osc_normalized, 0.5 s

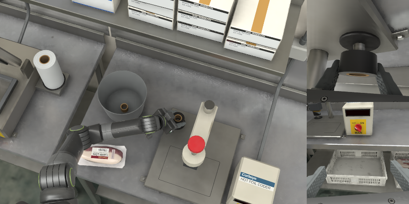R 632 -261 159, 32 88 -34, 94 -33 3, 110. L 568 559 69, 70 31 -64, -41 91 0, 58. Camera 353 -169 1809, 6 43 -90, 99 -14 0

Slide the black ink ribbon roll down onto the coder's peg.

[-0.003, -0.002, 0.002, 0.000, 0.000, 0.000, -1.00, -0.001, 0.002, -0.165, 0.000, 0.000, 0.000, 0.13]
